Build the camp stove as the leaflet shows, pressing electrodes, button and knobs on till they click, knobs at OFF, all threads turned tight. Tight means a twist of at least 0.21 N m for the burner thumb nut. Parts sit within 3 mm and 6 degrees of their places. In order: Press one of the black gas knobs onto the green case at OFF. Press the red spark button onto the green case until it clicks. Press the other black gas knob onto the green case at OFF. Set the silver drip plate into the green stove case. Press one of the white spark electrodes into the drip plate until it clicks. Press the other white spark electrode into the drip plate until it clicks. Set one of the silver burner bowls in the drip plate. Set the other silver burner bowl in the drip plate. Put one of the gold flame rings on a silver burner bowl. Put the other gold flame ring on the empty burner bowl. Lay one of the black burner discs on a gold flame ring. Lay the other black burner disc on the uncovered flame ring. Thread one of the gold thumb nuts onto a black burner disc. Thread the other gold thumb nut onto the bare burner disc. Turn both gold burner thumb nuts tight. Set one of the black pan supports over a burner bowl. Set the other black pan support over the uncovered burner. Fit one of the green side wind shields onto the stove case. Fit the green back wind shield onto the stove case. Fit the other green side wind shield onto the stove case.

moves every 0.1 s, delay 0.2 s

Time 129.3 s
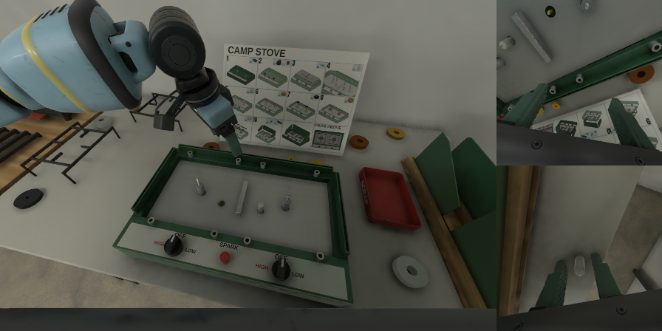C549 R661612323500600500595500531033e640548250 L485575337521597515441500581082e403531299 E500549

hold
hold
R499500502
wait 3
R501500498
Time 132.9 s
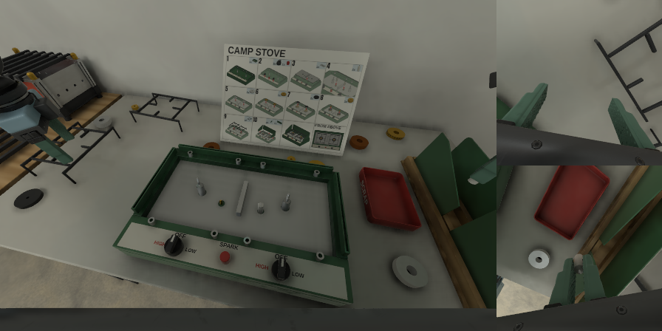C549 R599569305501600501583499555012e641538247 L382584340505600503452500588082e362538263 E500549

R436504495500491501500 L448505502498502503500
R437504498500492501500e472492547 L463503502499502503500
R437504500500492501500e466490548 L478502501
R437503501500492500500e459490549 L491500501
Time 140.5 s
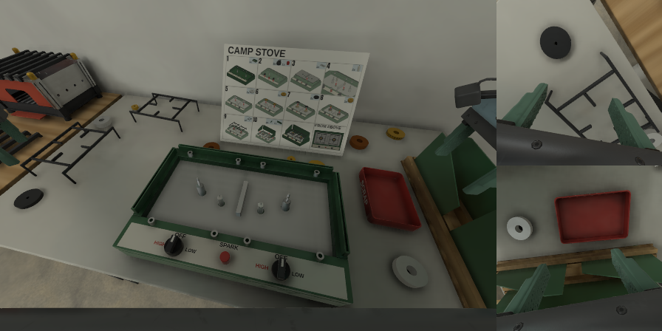C549 R600571311500600501509499600082e639539252 L351587340500600500455500589082e363539264 E500549

R515499500
hold
R500500500500500500500
hold
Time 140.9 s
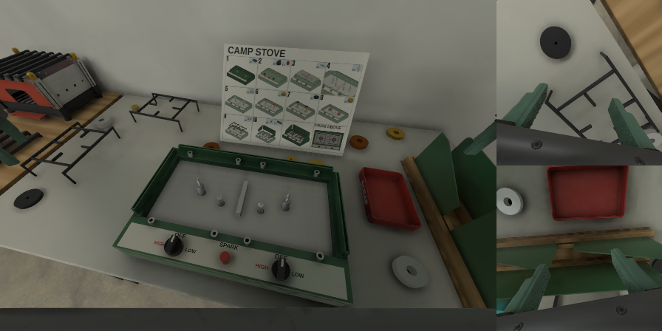C549 R611571311500600501506499600082e642540245 L351587340500600500455500589082e363539264 E500549

hold
B500502498
B501506494
B501511489
B502516485
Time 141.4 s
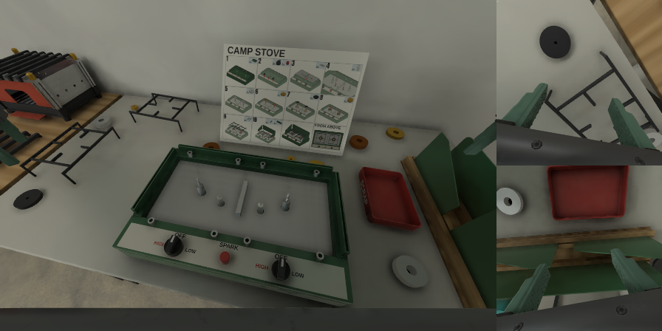C549 R611571311500600501506499600082e642540245 L351586340500600500455500589082e363539264 E500549

B502521482
B503524478
B503527475
B504530471
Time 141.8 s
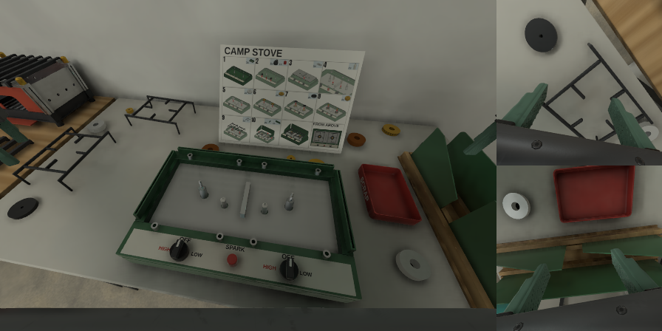C549 R611571311500600501506499600082e643540246 L351586340500600500455500589082e363539263 E500549

B504533469
B504535468
B504536467
B505537465
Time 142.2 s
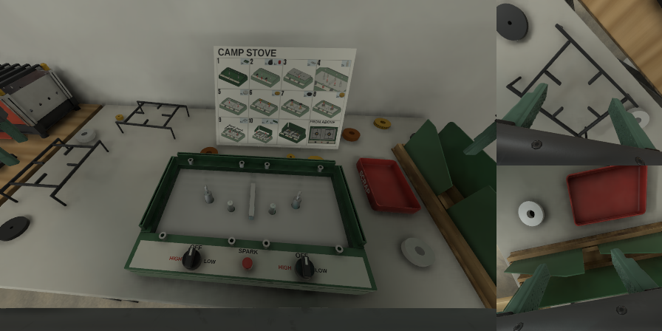C549 R611571311500600501506499600082e643540246 L351586340500600500455500589082e364539262 E500549

B505537465
B504536466
B504536466
B504534468
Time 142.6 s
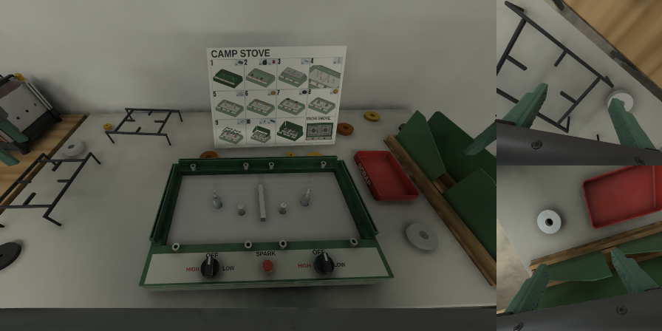C549 R611571311500600501506499600082e643540246 L351587340500600500455500589082e364539262 E500549

B504532470
B504530472
B503527475
B503523479
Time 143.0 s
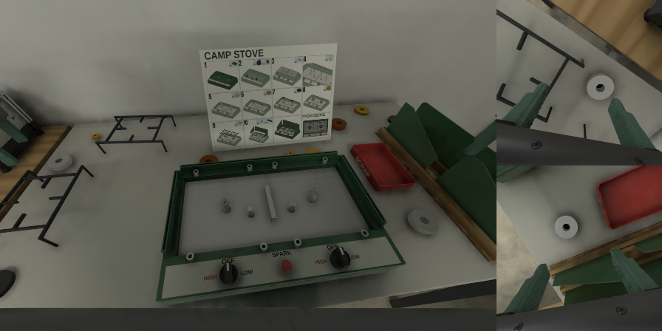C549 R611571311500600501506499600082e643540246 L351587340500600500455500589082e364539263 E500549

B502518483
B501514486
B501510490
B501506495
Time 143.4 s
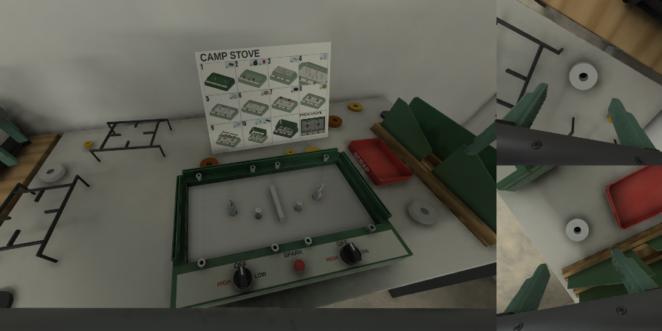C549 R611571311500600501506499600082e643540245 L351587340500600500455500589082e364539263 E500549

hold
hold
hold
hold
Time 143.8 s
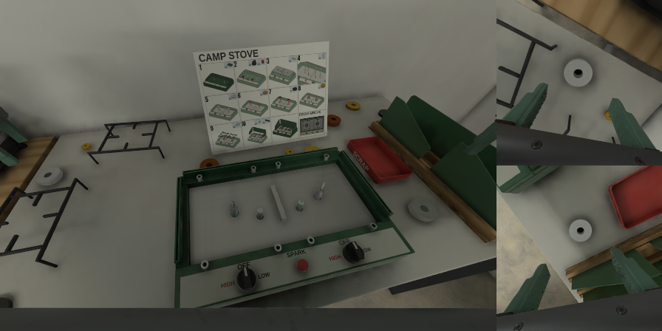C549 R611571311500600501506499600082e642540245 L351587340500600500455500589082e363539264 E500549

hold
R499512501
R499527501
R499542502
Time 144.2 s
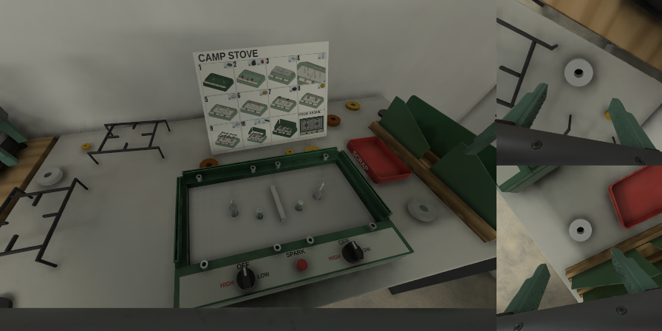C549 R611571311500600501506499600082e642540245 L351587340500600500455500589082e363539264 E500549

R499552503
R498558503499500500500
R498556502
R498548502
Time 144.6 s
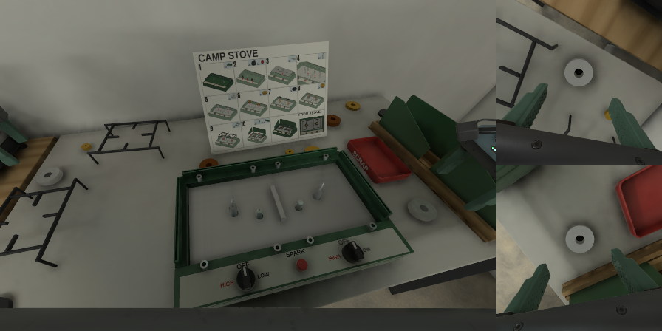C549 R610591312500600501506499600082e642543243 L351587340500600500455500589082e363539264 E500549

R499539501
R500528501
R500519500
R500510500
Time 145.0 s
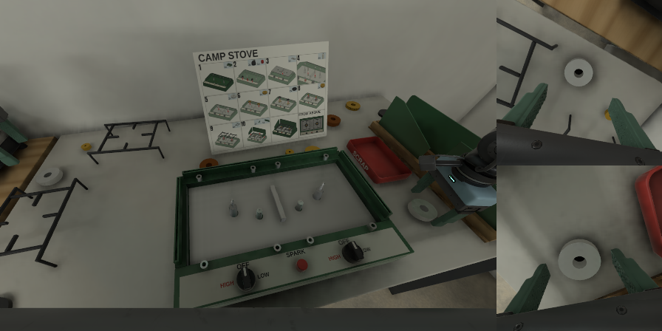C549 R610610313500600500506500600082e642547244 L351587340500600500455500589082e363539264 E500549

hold
hold
hold
R500500500500500500460
R500500500500500500460
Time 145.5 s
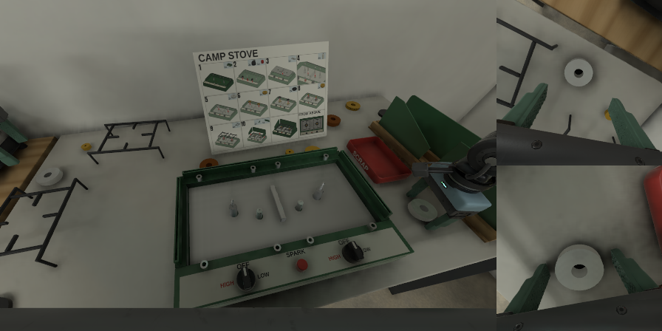C549 R610614313500600500506500600082e642548244 L351587340500600500455500589082e363539264 E500549

R500500500500500500460
R500500500500500500460
R500500500500500500490
R500500500500500500490
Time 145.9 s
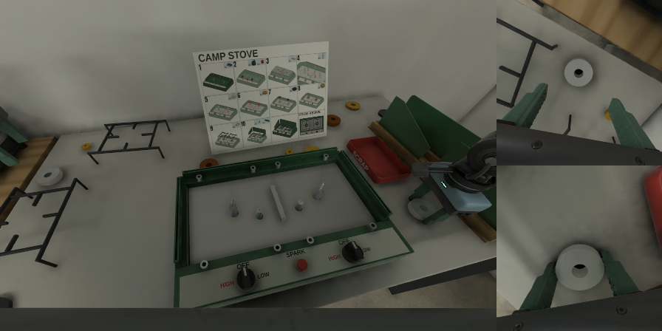C549 R610614313500600500506500600057e642548244 L351587340500600500455500589082e363539264 E500549

R499493500500500500490
R498480500
R492468500
R483461500e499492506
R472459501e496491515
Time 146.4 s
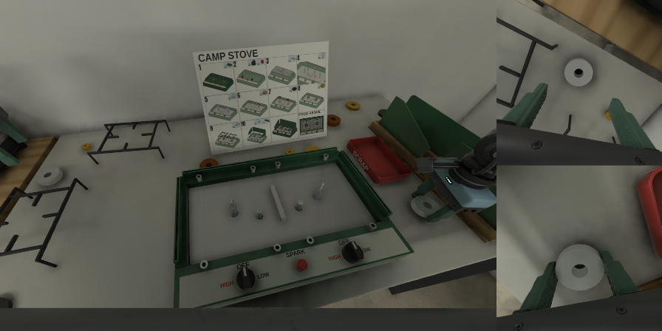C549 R609609313500600500506500600057e642548244 L351587340500600500455500589082e363539264 E500549

R462462502
R453468502
R446472502
R443477502
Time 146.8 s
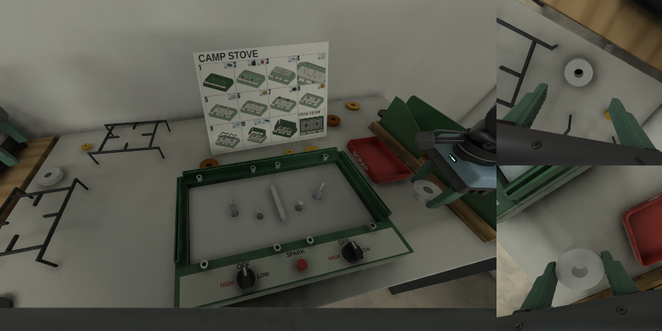C549 R595592313500600500506500600057e640545249 L351587340500600500455500589082e363539264 E500549

R440480502e475493545
R439482502e470490546
R438483502e465490546
R439489502501499500500e461493544
